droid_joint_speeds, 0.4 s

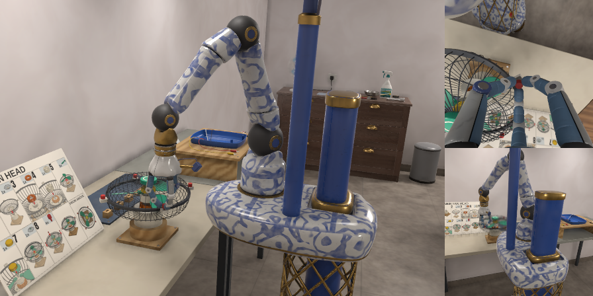R joints -49 12 -2 129 1 39 -29, 290 248 167, 0 0 -100, 26 96 0, 13, tips 0 -14 146, 13 7 146, -13 8 146. Torso joints 574. Base. Camera -201 1334 682, 28 -92 -28, -95 -30 4

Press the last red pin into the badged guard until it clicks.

[0.00, -0.08, 0.00, -0.04, -0.01, 0.12, 0.01, 0.87, 0.000, -0.005, 0.001, 0.005, 0.002, 0.000, -0.002, 0.001, 0.001, 0.000, 0.000, 0.000, 0.000]
